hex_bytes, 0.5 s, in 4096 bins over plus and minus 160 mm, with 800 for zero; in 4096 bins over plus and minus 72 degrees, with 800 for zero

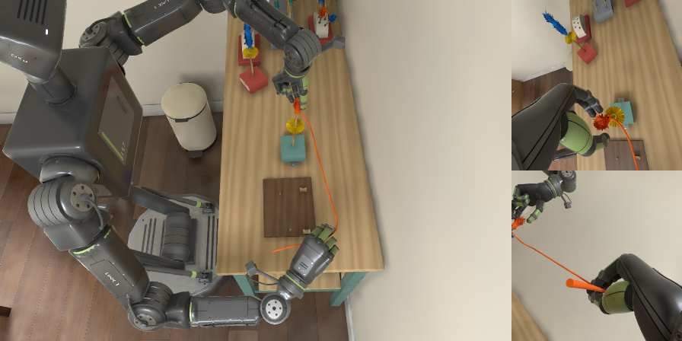R 110 856 296, 58 44 68, 29 -90 34, 0, tips 15 43 124, 23 49 125, 6 48 125, -10 43 56, -22 42 51. L 57 777 644, 14 94 -30, 39 -33 -86, 35, tips 15 -22 124, 24 -71 125, 6 -72 125, -10 -41 61, -21 -39 54. Base. Camera 1056, -7 87 48, 100 8 0

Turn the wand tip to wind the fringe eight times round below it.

8027FB7FD800800800FFF8008008008008008008008008008008008008008008007FE8077E58027ED835A537FD7F38008008008007FC80E80080280982680D81081B800800800
